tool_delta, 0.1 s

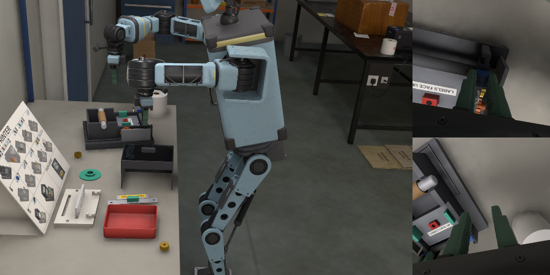R -350 757 2074, 0 100 0, -1 0 100, 30. L -197 861 1879, 0 100 0, 26 0 -96, 15. Base. Camera 959, 3 44 90, 100 -7 0

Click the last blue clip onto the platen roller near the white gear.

R500500501500500500500 L500500498500500501513 B500500500
